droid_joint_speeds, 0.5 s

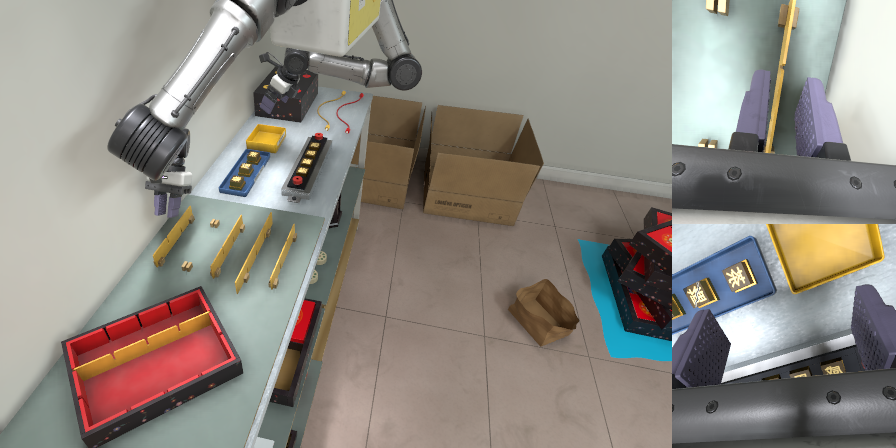R joints -35 8 -22 136 -16 -75 -153, 231 -151 193, 45 1 -89, -9 -99 -5, 94. L joints 23 56 -76 110 28 -95 -18, 280 381 121, -7 52 -85, 99 14 1, 23. Torso joints 583. Camera -369 1058 835, 22 -72 -65, -94 -33 5

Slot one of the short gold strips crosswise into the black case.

[0.00, 0.00, 0.00, 0.00, 0.00, 0.00, 0.00, 0.00, -0.02, -0.11, -0.03, -0.17, -0.05, 0.06, -0.03, 0.68, 0.000]
